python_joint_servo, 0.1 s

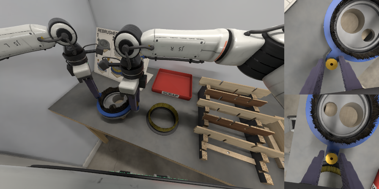R joints 99 3 -91 91 -81 90 6, 390 58 98, 0 0 -100, 99 -14 0, 36. L joints 104 55 -98 106 -82 91 -7, 446 267 97, 0 0 -100, -84 -55 0, 36. Torso joints 340. Base. Head 5 49. Camera 147 7 446, 65 6 -76, 9 -100 0
right.servo_j([1.733, 0.060, -1.583, 1.584, -1.409, 1.569, 0.097])
right.gripper.move(0.036)
left.servo_j([1.813, 0.961, -1.715, 1.844, -1.423, 1.588, -0.117])
left.gripper.move(0.036)
torso.move(0.340)
base.move(0.000, 0.000, 0.000)
head.move(0.089, 0.856)

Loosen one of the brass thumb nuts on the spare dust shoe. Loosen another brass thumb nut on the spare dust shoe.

right.servo_j([1.751, 0.060, -1.602, 1.584, -1.390, 1.550, 0.565])
left.servo_j([1.787, 0.963, -1.682, 1.845, -1.435, 1.603, -0.585])
head.move(0.087, 0.856)
